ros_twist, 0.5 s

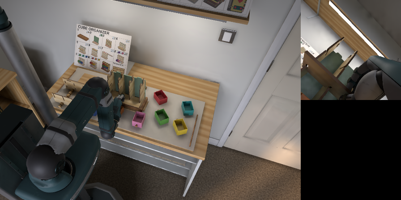R 57 578 114, 2 94 -34, 0 34 94, 0, tips 14 24 125, 20 37 108, 5 37 103. Base. Camera 466 -186 1108, -19 62 -76, 94 33 3

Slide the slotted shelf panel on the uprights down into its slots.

twist: {linear: {x: -0.002, y: 0.028, z: -0.003}, angular: {x: 0.09, y: 0.01, z: 0.00}}
gripper: {position: 0.000}
thumb: {thumb_x: 0.000, thumb_y: 0.000, thumb_z: 0.000}
index: {index_x: 0.000, index_y: 0.000, index_z: 0.000}
middle: {middle_x: 0.000, middle_y: 0.000, middle_z: 0.000}
cmd_vel: {linear: {x: 0.000, y: 0.000}, angular: {z: 0.000}}
